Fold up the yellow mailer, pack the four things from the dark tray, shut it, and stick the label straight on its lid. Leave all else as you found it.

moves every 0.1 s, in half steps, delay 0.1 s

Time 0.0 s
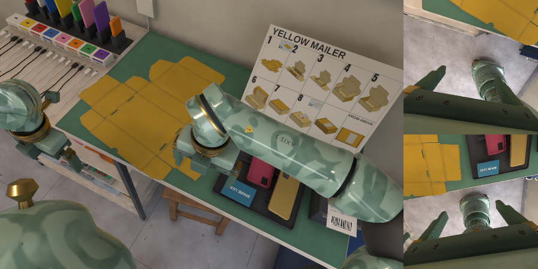C557 R507632310500600499591500458110e566579268 L420650326500600500591500458110e362563297

hold
B501503499
B502511497
L497500501 B504522495
R495500502 B507533492
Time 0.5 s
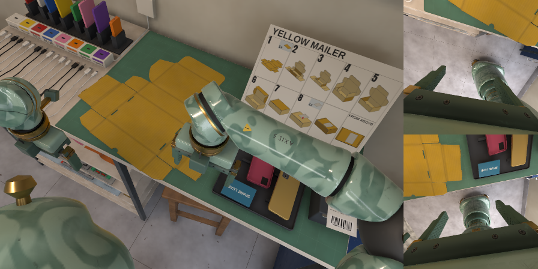C557 R505632312500600499590500457110e562579270 L417649329500600501590500457110e359563300

B510542490
B511550488
L500500500 B512555487
B513560485
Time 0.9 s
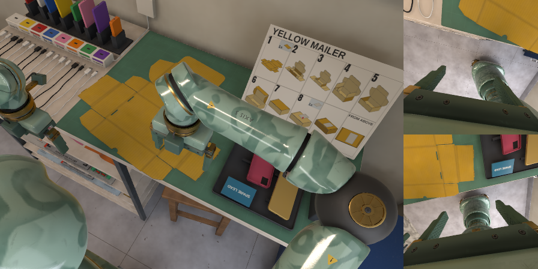C557 R491632324500600499589500454110e548579279 L405650343500600500589500454110e345563316

B514563484
B514562485
B514560486
B512556487
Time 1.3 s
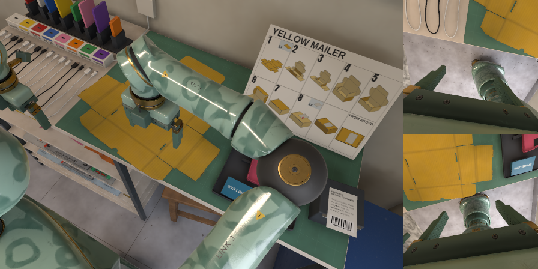C557 R475632339500600499587499450110e529579291 L389650362500600500587500450110e329563338

B511549488
B509541490
B507532492
B504521495
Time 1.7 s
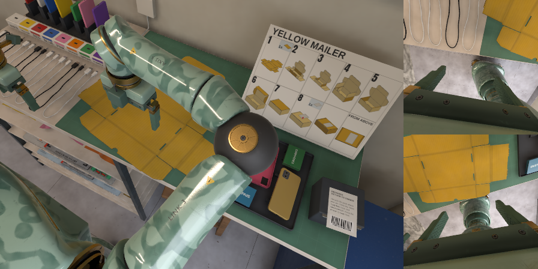C557 R464632349500600499585499448110e517579300 L379650375501600500585500447110e318563352

R501498496 B502509498
hold
hold
hold
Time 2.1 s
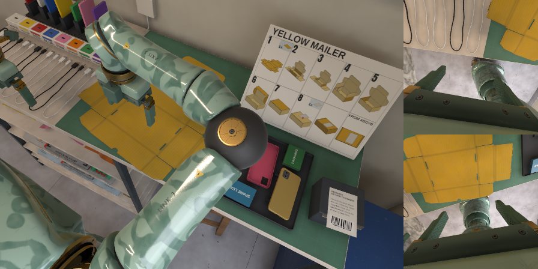C557 R463632350500600499585500447110e516579301 L378650377500600500585500447110e317563354

hold
hold
L497498501501498498500
L493496506500494496500e483512495
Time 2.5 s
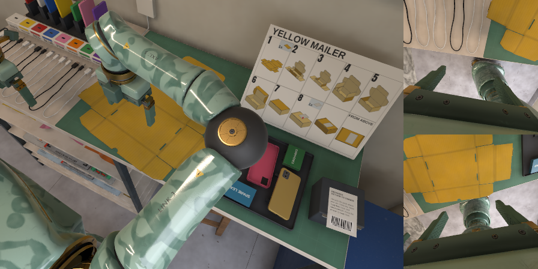C557 R463632350500600499585500447110e516579301 L378650377501600500585499447110e316563354

L487494510500488496500e471522493
L482494512499484493500e461534491
L480496513497480490500e452546490
L479498515496478488500e448558490
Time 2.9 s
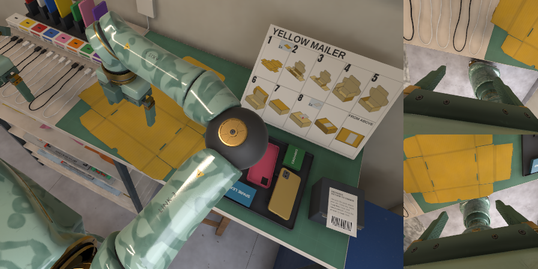C557 R463632351500600499585500447110e516579301 L375649380507600499590494457110e308570352

L479502515493478486500e447572494
L486508514491482486500e451584500
L496514511489484485500e460594510
L506520507487488484500e473602519
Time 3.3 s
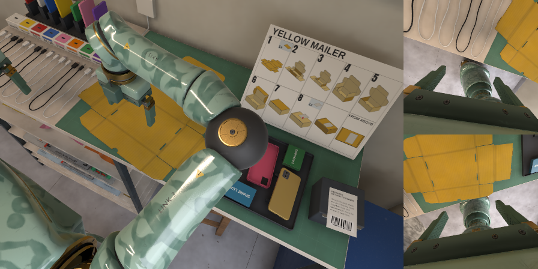C557 R463632350500600499585500447110e516579301 L372650383519598495594481471110e298588352

L519524507486494486500e486606531
L532524506487500490500e507606548
L545522505488506493500e524598559
L557518503491512496500e541588566
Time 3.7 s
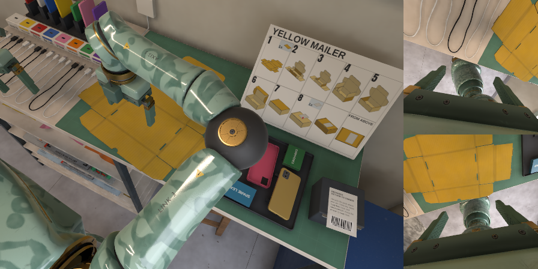C557 R463632351500600499585500447110e516579301 L378655385527595485592470475110e298609361

L563514504496518500500e556572570
L567506505500522504500e568546572
L567500505505524509500e579528572
L565492509510524513500e583510568
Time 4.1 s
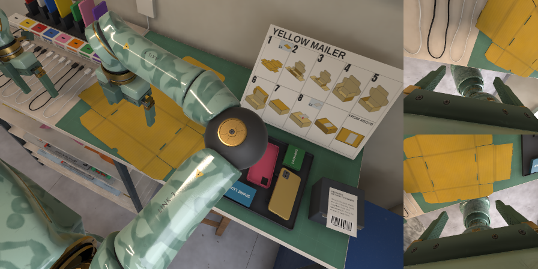C557 R463632350500600499585499447110e516579301 L392657386522596480588472462110e312621376

L561486509514522514500e584494559
L555484509517520516500e581482550
L548482510520518514500e572476540
L539480511521516513500e561472531
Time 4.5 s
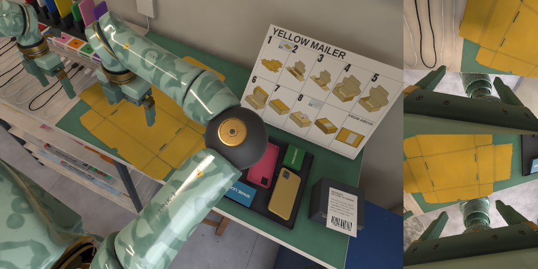C557 R463632350500600499585499447110e515579301 L404654388508599489583487446110e330618387

L530482510517512511500e551474523
L523484507513510510500e539476516
L516488504510506506500
L508492501
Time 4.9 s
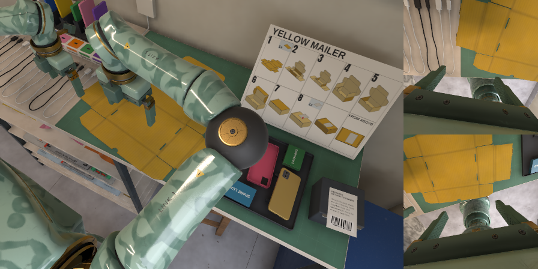C557 R463632350500600499585500447110e516579301 L409651389500600499579499439110e339613391

L502496501502500501500
hold
hold
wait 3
R496500499499502502500
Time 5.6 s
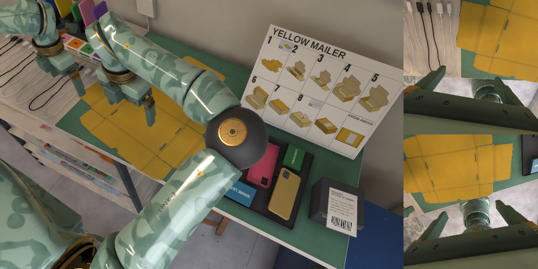C557 R463632350500600499585500447110e516579301 L409650390500600500579500439110e339613391

R490500498500504506500
R480502496499506513500e502504501
R472504495497510518500e506510500
R461502495495514524500e507516503
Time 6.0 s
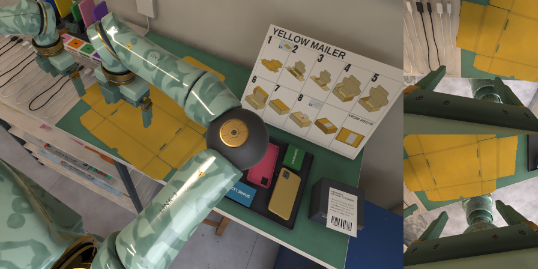C557 R459633350492600498582506443110e516580301 L409650390500600500579500439110e339613391

R453500494494518530500e509520504
R442496494491524538500e513524501
R434490493487530544500e514526501
R429482493481534548500e517532500
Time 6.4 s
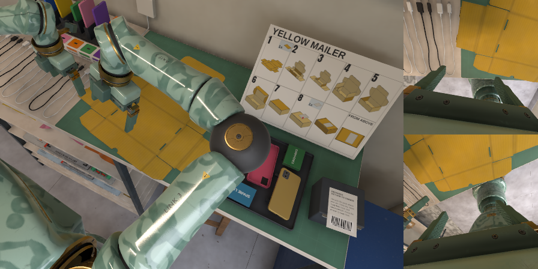C557 R447632349466594495568521429110e518585302 L409651390500600500579500439110e339613391

R424468496477538553500e518532499
R421456499470544559500e516540502
R424440506461550564500e517542500
R432426514453554569500e521546496
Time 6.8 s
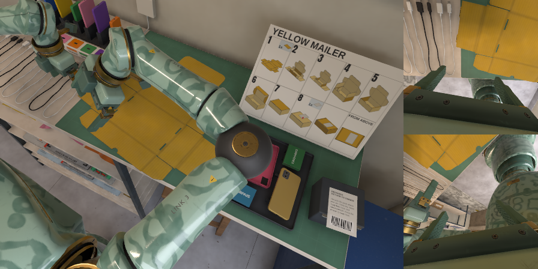C557 R431623349430571494531523408110e522592302 L409650390500600500579500439110e339613391

R444414523442556574500e522550494
R462402536431558576500e519552495
R482396551421558578500e518550492
R503398564414556580500e516548491
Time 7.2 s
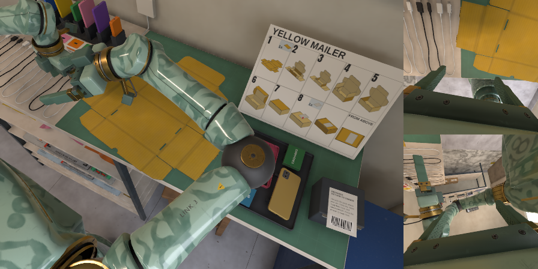C557 R422604357403525507488479403110e525601301 L409650390500600500579500439110e339613391

R525406572408554580500e516538487
R544422578401550577500
R556440581397548575500
R569464581394546576500
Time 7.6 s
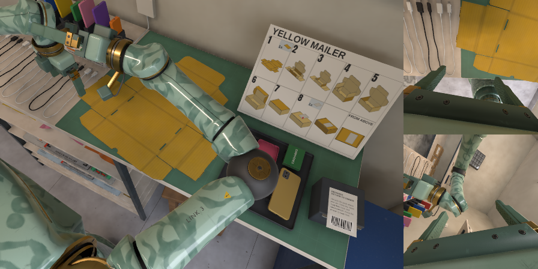C557 R430587373409488540489415449110e528606298 L409650390500600500579500439110e339613391

R578490581392546577500
R585518573392546577500
R586542560394546576500
R586568543395548574500
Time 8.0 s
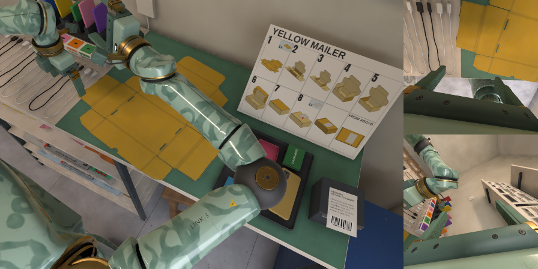C557 R447590388436491576537410521110e531606294 L409650390500600500579500439110e339613391

R585590525396550572500
R578604503399552570500
R570612481404554563500
R564616459407556555500e509494482
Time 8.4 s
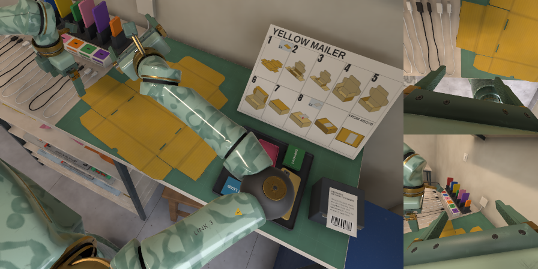C557 R464611390463528588584470545110e534606290 L409650390500600500579500439110e339613391

R557614439412556549500e509494482
R548606422417554540500e509494482
R542596411421554531500e509492484
R537582403426552524500e505492487
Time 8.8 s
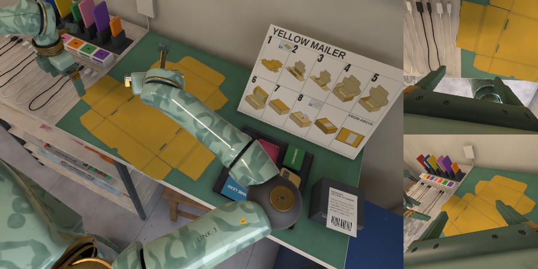C557 R474633375480569570598518511110e536605286 L409650390500600500579500439110e339613391

R530570398432548518500e505494487
R528556397437544512500e505494487
R527544401444540506500e504494489
R524532408451534500500e504494491
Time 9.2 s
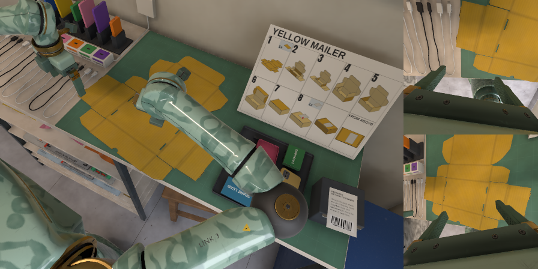C557 R480646354489592538592524469110e537605282 L409650390500600500579500439110e339613391

R521524416456530497500e502496494
R518516423463526496500e503496493
R516510433469522496500e504496491
R515504446474518496500e503496493
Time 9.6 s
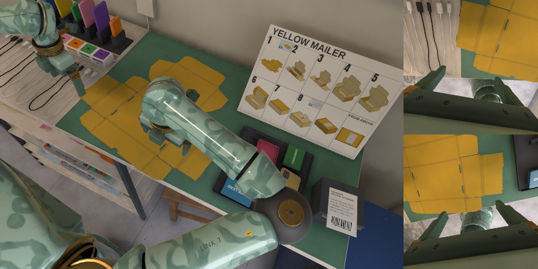C557 R484650338496599514584511447110e538604280 L409650390500600500579500439110e339613391

R511502455478514496500e501498496
R510502465483510495500e501498498
R506500474489506496500e501498498
R503498486493504497500
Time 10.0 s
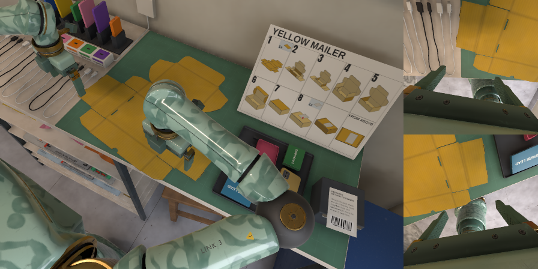C557 R487651331499600501580501439110e538604279 L409650390500600500579500439110e339613391

R502498494
hold
R499500497
hold
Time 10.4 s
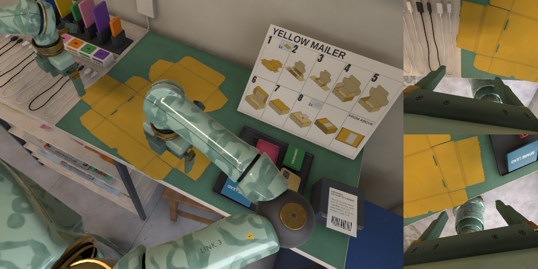C557 R487650330500600500579500439110e538604279 L409650390500600500579500439110e339613391

R498500499500500500460 L498500499500500500460
R500518500500500500460 L498518499500502500460
R498542499500498500460 L499542497500502500460
R499556497500498500460 L499556497500500500460
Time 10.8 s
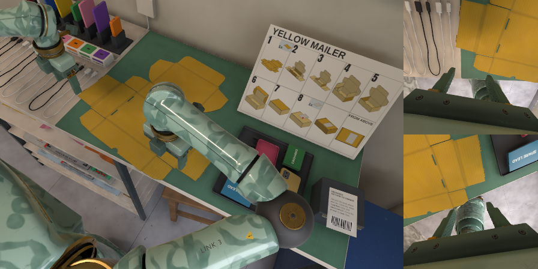C557 R487655330500600500579500439055e538606279 L409655390500600500579500439052e339615391

R501556498501500498460 L499558497500500500460
R501550498503500499470 L498552499501500498470
R499544497 L498544499
R498528499500500500500 L499526497
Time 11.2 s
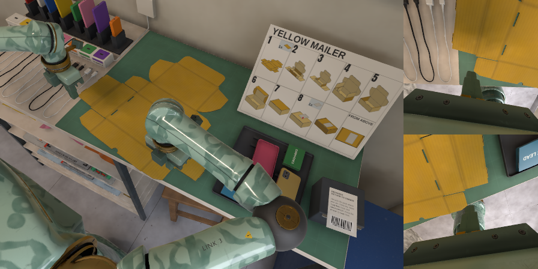C557 R487666330500600500580500439000e539614279 L409666390500600500579500439000e337622390

L501508498
R500500500 L500500500
hold
hold
R500530500e501530496 L500528500
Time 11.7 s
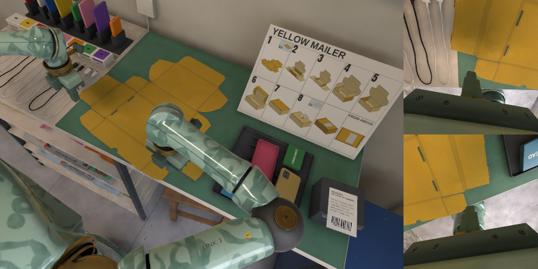C557 R487667330500600500579500439000e539615279 L409667390501600500579500439000e337623390

R500560500e499552497 L500554500
R501570498 L497564501
R501558498 L497554501
R499538497 L498536499
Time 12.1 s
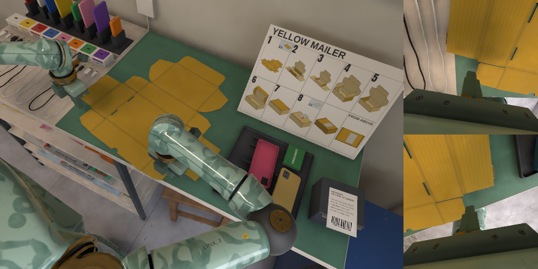C557 R487680330500600500579500439000e538625279 L409679390500600500579500439000e337630388

R498522499 L500520500
R498514499 L500514500
R500512500 L500512500
R501508498
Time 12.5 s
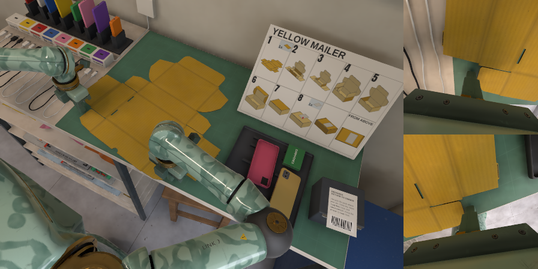C557 R487684330500600500579500439000e538627279 L409683390500600500579500439000e337632388

L501502498
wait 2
R495504502500504500500 L504504495
R491504507500508500500 L509506495
R485504511 L509506493
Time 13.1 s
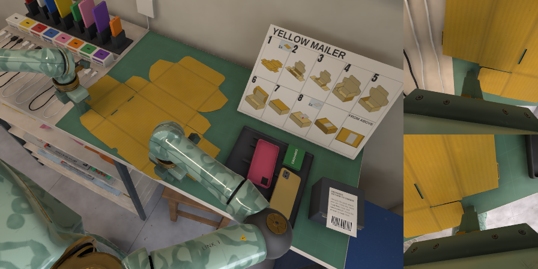C557 R486684330500600500578500438000e537627279 L409683390500600501579500439000e337633388

R486502514
R489500511
R496498505499500502500
R497492503490500509500
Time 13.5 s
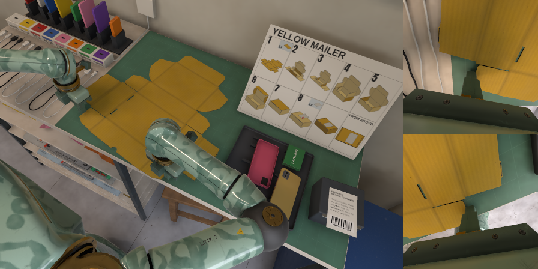C557 R484684332500600500577499437000e537627282 L409683390500600501579500439000e337633388

R497486503481502516500
R496478505473502524500
R493472506471500525500
R488464508481500516500
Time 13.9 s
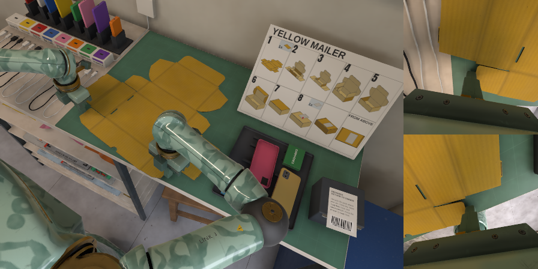C557 R484681332488598484577499436000e536624285 L409683390500600501579500439000e337632388

R485460511
R478460517
R471462523e487484527
R465468529507500499500
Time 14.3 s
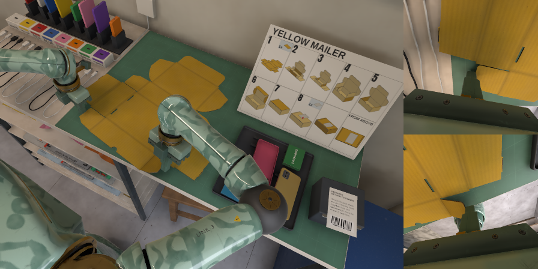C557 R481673334485596478577498437000e534619290 L409683390500600501579500439000e337632388

R459476533516498493500
R454494535526498495500
R451508536534500501500
R456520534538500502500 L505506498500500500500
